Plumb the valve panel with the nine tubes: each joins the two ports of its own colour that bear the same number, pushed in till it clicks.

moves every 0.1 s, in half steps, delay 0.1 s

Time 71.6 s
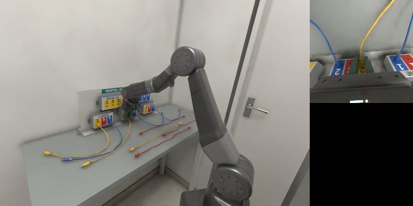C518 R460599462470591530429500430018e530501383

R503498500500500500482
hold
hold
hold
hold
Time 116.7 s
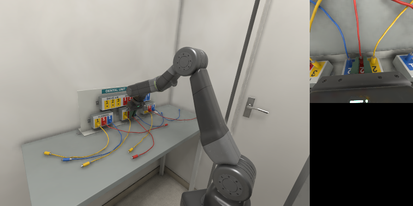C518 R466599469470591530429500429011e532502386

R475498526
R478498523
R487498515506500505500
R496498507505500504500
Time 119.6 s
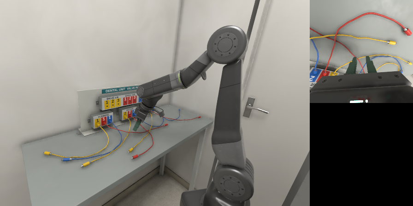C518 R481596417464593505489501401027e555487361

R529508404500462494500
R527508403498462496500
R526508404498462496500
R522510412500466494500
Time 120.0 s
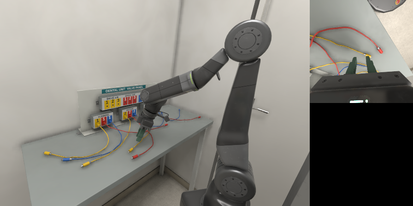C518 R487598396467594495518501402027e563485353

R518516426500472497500
R509520450498480499500
R502518473498490499500
R499512489498496499500
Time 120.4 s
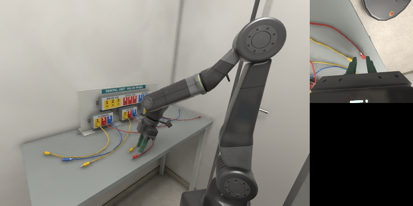C518 R489602384471595490533500406027e564485351

R501506498
R502502501500500500500
hold
hold
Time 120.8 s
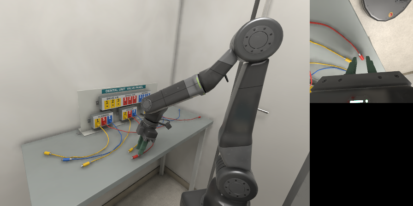C518 R489603384471595489534500406027e564485351

hold
hold
R500500503
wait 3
R496508499
R490518497
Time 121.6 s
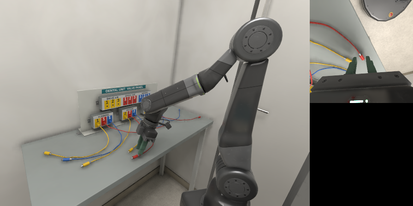C518 R489603384471595490534500406027e562485352

R488526495
R488528495
R493524496
R496518499
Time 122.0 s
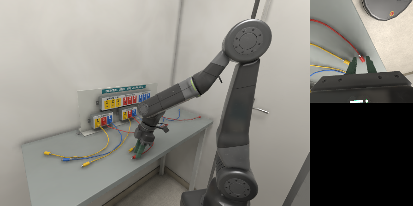C518 R486609383471595489534500406027e556486354

R498508499
hold
R500502500500500500472
hold
hold
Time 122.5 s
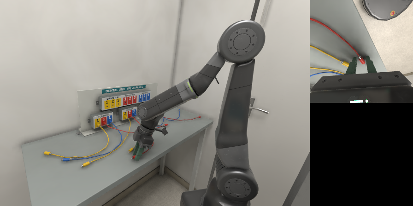C518 R485611383471595490534500406027e555487354

hold
hold
hold
hold
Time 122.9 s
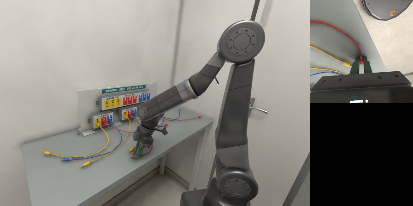C518 R485611383471595490534500406011e555487354

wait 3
R503494500
R506484502
R508470509500502500500
R509462521500506500500
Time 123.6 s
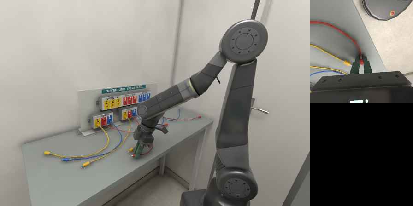C518 R486607384471595490533500406011e558486353

R502458541500516500500
R495458561500526500500
R489460578500532500500
R485462586502536501500
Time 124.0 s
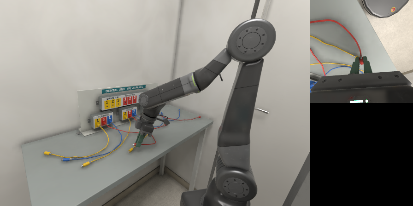C518 R485598396470595495516500401011e561486354

R484464591502536501500
R485462589500536500500
R485462589500538500500
R485462589503538500500
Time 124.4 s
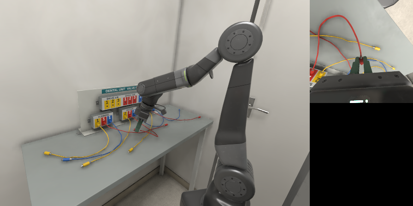C518 R482590416469595503488499401011e557487359

R485462589503538500500
R483462588500538500500
R483462588500536500500
R485462589502536501500
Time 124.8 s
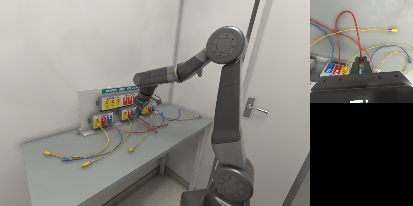C518 R478582436472595512461500408011e551489365

R485462589502538501500
R483464588500538500500
R484468584500534500500
R484474575502530501500
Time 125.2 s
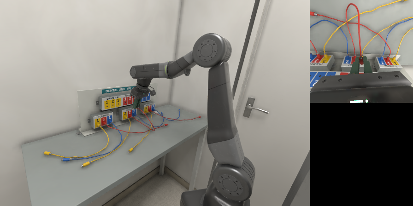C518 R474574455476595519437499422011e544493375

R483486557502520501500
R483500538502510501500
R488506521
R492506509500502500500
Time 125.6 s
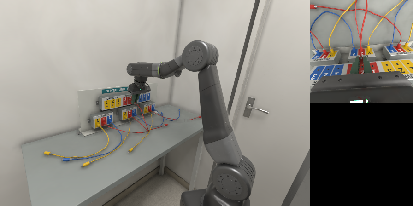C518 R470574465478595522429500429011e538497381

R497502503
hold
hold
hold
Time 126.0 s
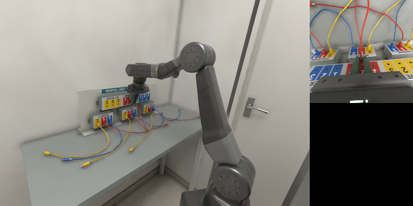C518 R470574466478595522429500430011e538498381

hold
hold
R504498495
hold
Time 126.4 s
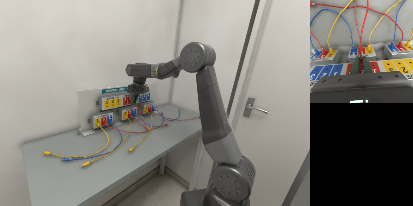C518 R470574465478595522429500430011e538497381

hold
hold
R499496502
R493496505
R491496508
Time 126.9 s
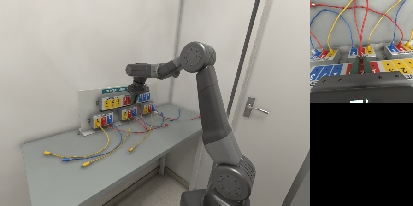C518 R469574466478595522429500430011e537498382

R491498511
R488498514503500503500
R484496516505500504500
R478496523508500506500
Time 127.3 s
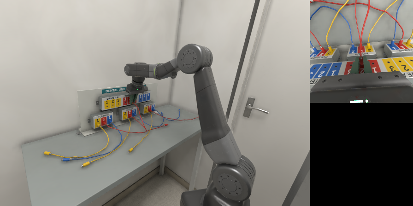C518 R467574467478595521429500430011e535500384

R473498529509500508500
R473498529
R479496522
R490496512505500507500
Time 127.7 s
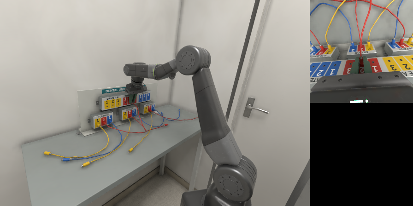C518 R466574468478595522429500430011e534501385

R497496503505500504500
R503496497503500503500
R508496494502500501500
hold
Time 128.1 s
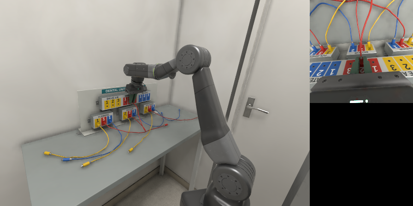C518 R466574468478595522429500430011e535499383

R505496494500500500500
hold
hold
R508496494500500500513
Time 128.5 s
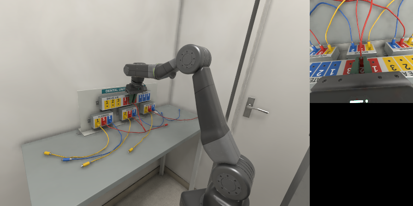C518 R466574468478595523429500430011e535499383

hold
hold
hold
hold
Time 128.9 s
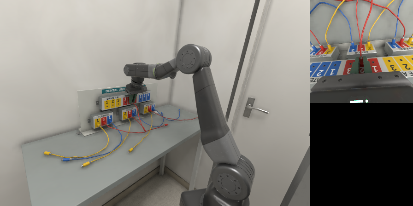C518 R467574468478595523429500430024e536499383

R501500498
R501496498
R504488495
R509474492
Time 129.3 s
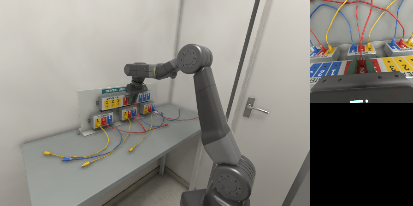C518 R467573468478595522429500430024e536499382

R514458486
R518452479500496500500
R521458468500490500500
R521476457500482500503
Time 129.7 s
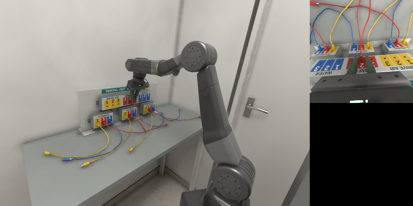C518 R470565464478595522431500428024e541495378

R517500446500474500500
R513516441500468500500
R512524439500464500500
R512528439497462500500
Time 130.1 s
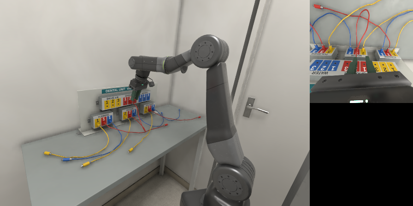C518 R473566453474595517447501415027e547491371

R513532438498462499500
R513532438500462500500
R512534437500462500500
R512534439500462500500
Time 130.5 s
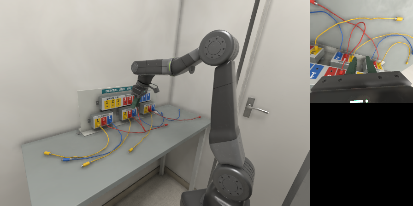C518 R475573439470595508474500404027e551489367

R512536439500462500500
R510534438499462502500
R510536438498462499500
R512536439500462500500
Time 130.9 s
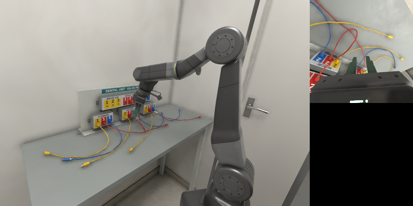C518 R477582426469595499503500400027e553488363

R510534438500462500500
R512534439500464500500
R512536439498464499500
R512536439498462499500
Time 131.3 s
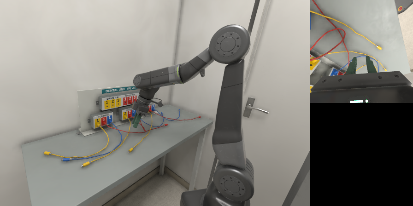C518 R479590412470595491531500405027e554487361

R510534438500462500500
R509536442500466500500
R507538451499472502500
R503534466499480502500
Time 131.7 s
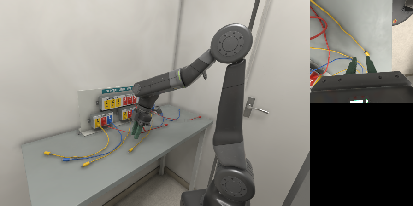C518 R481598399474595483555500416027e553488360

R500524482500490500500
R499514492
hold
R502500501
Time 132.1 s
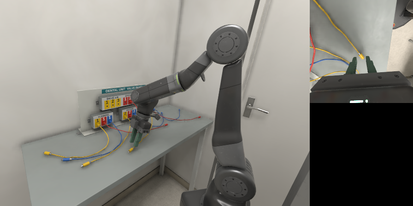C518 R481603396475595481561500420027e551488360

hold
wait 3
R500500500
hold
R502500501
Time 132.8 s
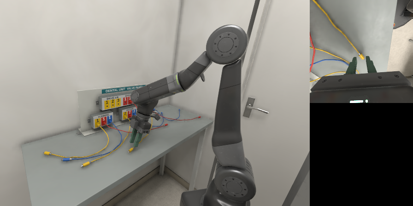C518 R481603396475595481560500420027e550488360

hold
hold
R498508496
R495518493
R492526494
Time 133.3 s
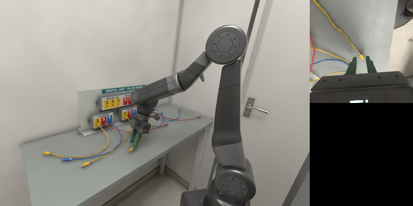C518 R480604396475595481560500420027e549489361

R492528494
R494524495
R498516496
R500508497
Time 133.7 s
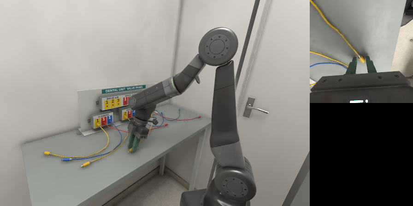C518 R478610394475595481560500420027e545490362

hold
R503500500500500500473
hold
hold
hold
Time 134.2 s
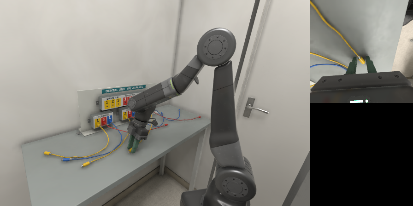C518 R478611394475595481560500420022e545490362

hold
R500500500
hold
hold
R503494503
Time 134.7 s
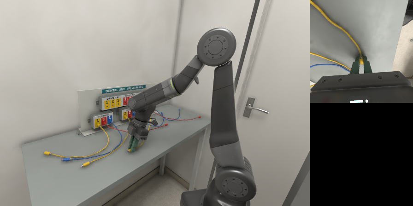C518 R478611394475595481560500420011e545490362

R508486506
R521474515500506500500
R535468527500514500500
R553476540500524500500
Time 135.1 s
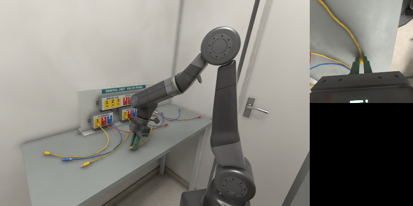C518 R482606398474595483556500417011e550489361

R565486553500532500500
R571492555500536500500
R573496554500536500500
R570496551501536498500
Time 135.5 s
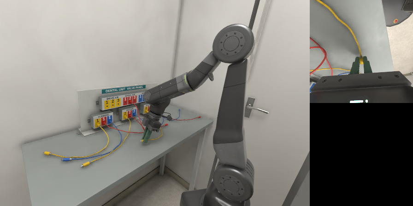C518 R497604409470595489533500406011e559487361

R564492549501536498500
R543476545500538500500
R518458541500538500500
R486444541501536498500
